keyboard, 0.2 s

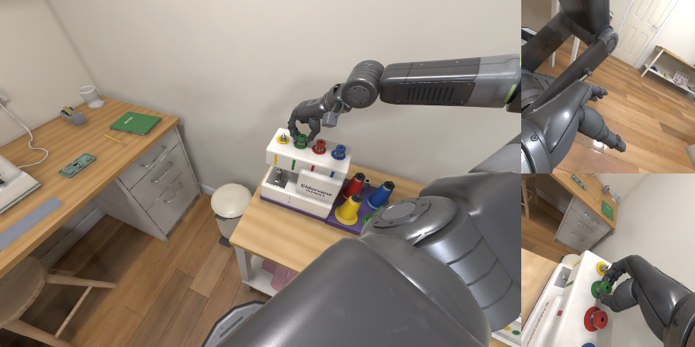R 126 392 478, 6 99 11, -81 -2 59, 19, tips 15 30 124, 23 64 125, 6 64 125, -10 43 56, -22 42 51. L -220 879 -344, 12 47 -88, -99 3 -12, 96, tips 15 12 123, 21 -106 124, 4 -106 125, -13 -107 122, -28 -104 102. Base. Head -37 49. Camera 1419, 1 76 65, 100 -1 0

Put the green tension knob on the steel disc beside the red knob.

R> x15 thumb -1 -8 4 index 0 4 3 middle 0 5 3
